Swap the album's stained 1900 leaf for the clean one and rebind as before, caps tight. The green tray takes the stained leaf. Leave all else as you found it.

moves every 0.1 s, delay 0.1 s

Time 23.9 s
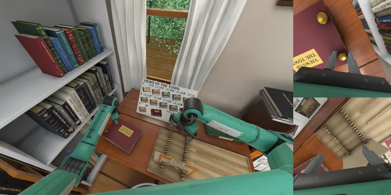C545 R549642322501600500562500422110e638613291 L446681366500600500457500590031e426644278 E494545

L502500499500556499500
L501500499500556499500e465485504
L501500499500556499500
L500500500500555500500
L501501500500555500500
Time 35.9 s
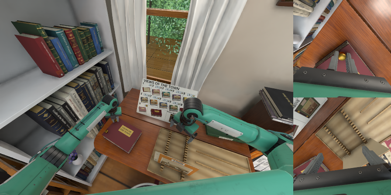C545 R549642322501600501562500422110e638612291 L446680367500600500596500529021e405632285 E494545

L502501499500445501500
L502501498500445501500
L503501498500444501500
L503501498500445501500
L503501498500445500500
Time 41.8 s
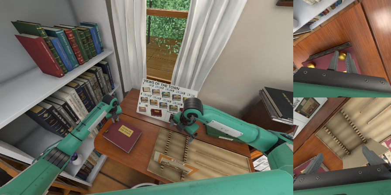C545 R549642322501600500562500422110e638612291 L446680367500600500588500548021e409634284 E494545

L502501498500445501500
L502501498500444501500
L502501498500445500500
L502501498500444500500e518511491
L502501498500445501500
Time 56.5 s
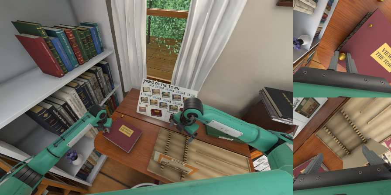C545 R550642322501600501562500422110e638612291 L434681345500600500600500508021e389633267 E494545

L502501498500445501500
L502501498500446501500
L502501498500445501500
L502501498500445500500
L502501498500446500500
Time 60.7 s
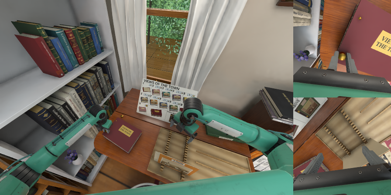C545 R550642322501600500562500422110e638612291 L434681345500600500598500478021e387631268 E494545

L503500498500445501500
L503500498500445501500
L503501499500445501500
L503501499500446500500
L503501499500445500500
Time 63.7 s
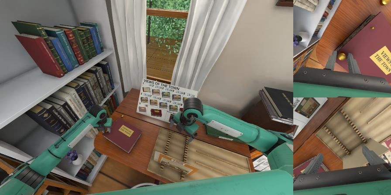C545 R549642322501600501562500422110e638612291 L434681345500600500600500496031e389633267 E494545

L501500499500547500469
L502500499500510500500
L501501499500470500500
L502501499500450500500
L502501499500446500500
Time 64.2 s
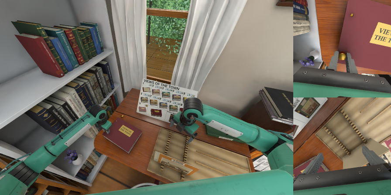C545 R550642322501600500562500422110e638612291 L434681345500600500592500460021e386630269 E494545

L502501499500446500500e508513487
L502501499500446501500
L502501499500446501500
L502501499500446501500
L502501499500446501500
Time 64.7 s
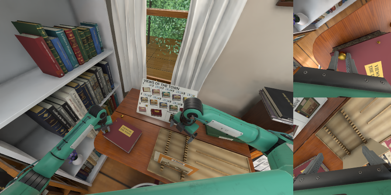C545 R550642322501600501562500422110e638612291 L434681345500600500589500546021e395639264 E494545

L502501499500446501500
L502501499500447500500
L502501499500447500500
L502501499500447500500e525513491
L503501498500446500500
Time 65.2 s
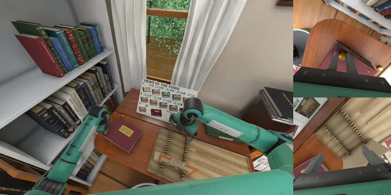C545 R549642322501600501562500422110e638612291 L434680346500600500501500600021e410648260 E494545

L503501498500447501500
L503501498500446501500e531510495
L503501499500446500500
L503501499500450500500
L503501498500469500500e525503499
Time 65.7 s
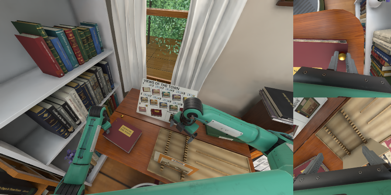C545 R549642322501600500562500422110e638612291 L434680346500600500416500555021e429654258 E494545

hold
hold
hold
L501500499500500500500
hold
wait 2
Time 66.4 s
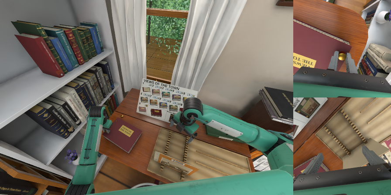C545 R549642322501600500562500422110e638612291 L433680345500600500404500529021e437655257 E494545

L501500499500500500500
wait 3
L502500499500523500510
L502501499500545500500
L502501499500553500500e452492501
L501501499500553499500
L501501499499554499500
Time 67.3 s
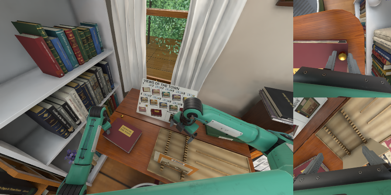C545 R549642322501600501562500422110e638613291 L434681345500600500431500572031e427654258 E494545

L501500500500554499500
L501500500500554499500e456483503
L501500499500553499500
L501500500500553500500
L501500500500553500500
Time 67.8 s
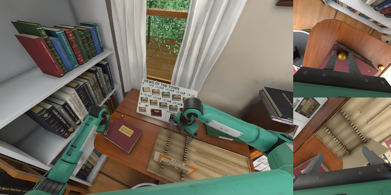C545 R549642322501600501562500422110e638612291 L434681345500600500523500597031e407647260 E494545

L501500499499553499500
L501500499499554499500
L501501499500553499500
L501500500500553499500
L501500500500553500500
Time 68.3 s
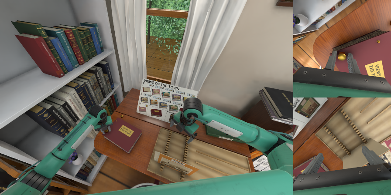C545 R549642322501600501562500422110e638612291 L434681345500600500594500535031e394638265 E494545

L501500499500554500500
L501500499500554500500
L501500500500546499469
L501500499499510500500
L501501499499470500500
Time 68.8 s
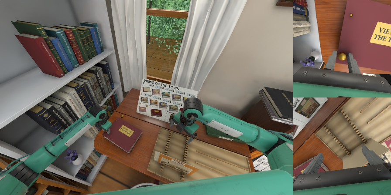C545 R550642322501600501562500422110e638612291 L434681345500600500583500444027e385629269 E494545

L501501499500450500500
L502501499500446501500e507513486
L502501499500446501500
L502501499500446501500
L502501499500446501500
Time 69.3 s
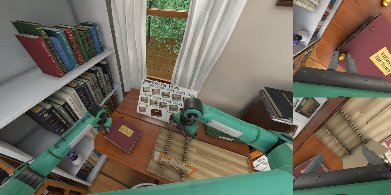C545 R550642322501600501562500422110e638612291 L434681345500600500600500508021e391635266 E494545

L502501499500446500500
L503501499500446500500
L503501499500446501500
L503501499500447501500
L503501499500447500500
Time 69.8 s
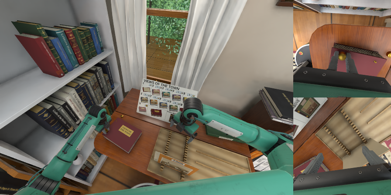C545 R550642322501600501562500422110e638612291 L434680346500600500539500592021e404645261 E494545

L503501499500446500500e526513490
L503501499500445500500
L504501499500446500500
L504501499500446501500e531510495
L504501499500446501500e532508496
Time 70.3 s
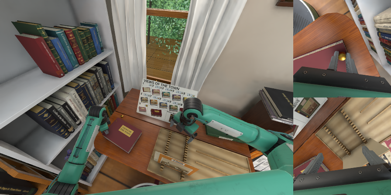C545 R549642322501600501562500422110e638612291 L433681345500600500445501583021e422652258 E494545

L504501499501454500510e534506498
L504501499501490500500e510502498
L503501499500529500500e477497499
L500501500500549500500
L499501500500553499500
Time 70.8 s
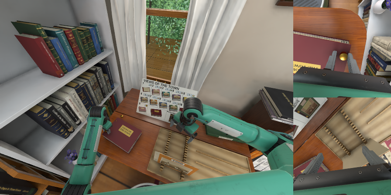C545 R549642322501600501562500422110e637613291 L434680345500600500418500558031e431654257 E494545

L501500499500554499500e453488501
L501499499500554499500
L501500500500553499500
L501501500500553499500
L501500500500553499500
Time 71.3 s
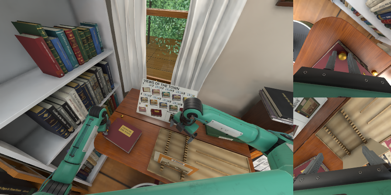C545 R549642322501600501562500422110e638613291 L434681345500600500503500600031e412649259 E494545

L501500499499553500500
L501500499500554500500e462479505
L501500499500553499500
L501500499499553499500
L501500500500553499500
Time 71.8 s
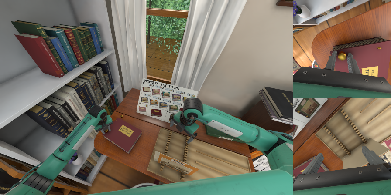C545 R549642322501600500562500422110e638612291 L434680345500600500585500552031e396639264 E494545

L501500500500553499500
L501500499500554500500
L501500499500553500500
L501500500500546500469
L501500500499509500500
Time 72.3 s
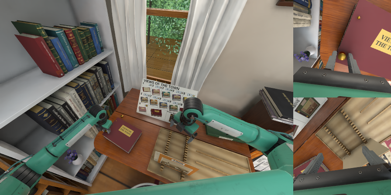C545 R549642322501600501562500422110e638612291 L434680345500600500591500457031e386630269 E494545

L501501499500471500500
L501501499500450500500
L502501499500446500500
L502501499500446500500
L502501499500446501500
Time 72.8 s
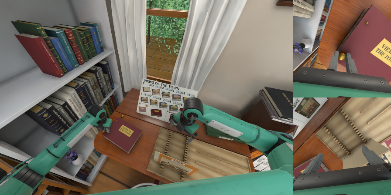C545 R550642322501600500562500422110e638612291 L434680345500600500600500498021e390634267 E494545

L502501499500446501500
L502501499500446501500
L502501499500447500500
L502501499500447500500e519514488
L503501499500446501500
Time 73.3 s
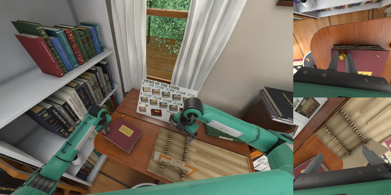C545 R550642322501600501562500422110e638612291 L434680345500600500556500583021e402644262 E494545

L503501499500446501500
L503501499500447500500
L503501499500447500500
L503501499500447500500e530510494
L503501499500446500500
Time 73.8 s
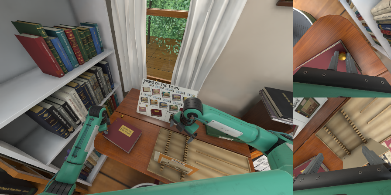C545 R549642322501600501562500422110e638612291 L433680346500600500462500593021e420652259 E494545

L503501499500447501500
L504501499500450501500
L504502499500468500500
L504502499501488500500
hold
